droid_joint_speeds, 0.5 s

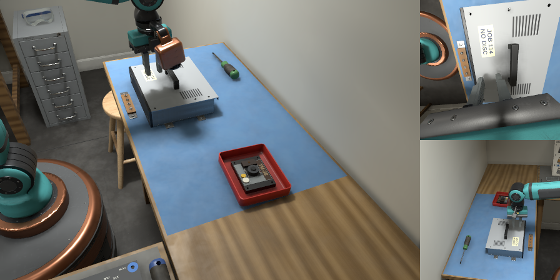R joints 16 -11 113 0 78 75, 525 -131 118, 0 0 -100, 100 -2 0, 26. Camera 195 -957 633, 40 62 -67, 85 -52 3

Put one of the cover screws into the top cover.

[0.12, -0.16, 0.36, 0.01, -0.21, -0.41, 0.77]
